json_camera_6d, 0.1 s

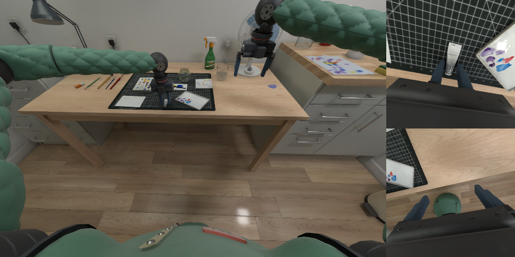R 251 -247 580, 0 67 74, 100 2 -2, 110. L -158 -156 742, 0 67 74, 100 2 -2, 30. Camera 468, 0 -67 -74
{"right": {"position": [0.251, -0.247, 0.580], "rotation": [0.031, -0.738, 0.675, 1.000, 0.022, -0.023], "gripper": 0.110}, "left": {"position": [-0.158, -0.156, 0.742], "rotation": [0.030, -0.741, 0.671, 1.000, 0.022, -0.020], "gripper": 0.030}}

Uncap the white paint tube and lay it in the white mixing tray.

{"right": {"position": [0.251, -0.247, 0.580], "rotation": [0.031, -0.738, 0.674, 1.000, 0.022, -0.023], "gripper": 0.110}, "left": {"position": [-0.160, -0.150, 0.748], "rotation": [0.030, -0.740, 0.671, 1.000, 0.022, -0.021], "gripper": 0.030}}
